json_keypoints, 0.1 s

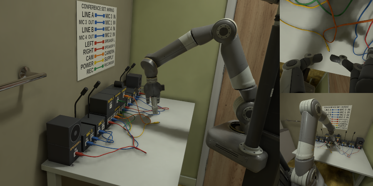R 471 218 80, -9 -15 -98, 81 -59 1, 20, tips 0 -23 158, 30 124 157, 0 21 160, -30 122 159. Camera -430 1059 574, 74 -60 -30, -61 -79 7
{"arm": {"points": [482.0, 236.1, 198.6, 454.8, 230.3, 80.1, 487.3, 206.5, 80.7], "thumb": [0.0, -23.0, 157.9], "index": [30.3, 124.4, 157.2], "middle": [0.0, 20.6, 160.0], "ring": [-30.3, 122.0, 159.4]}}

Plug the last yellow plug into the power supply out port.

{"arm": {"points": [484.1, 232.9, 194.5, 457.8, 227.0, 75.8, 489.6, 202.7, 76.8], "thumb": [0.0, -23.1, 157.5], "index": [30.3, 124.4, 157.1], "middle": [0.0, 20.4, 159.9], "ring": [-30.3, 125.0, 156.4]}}
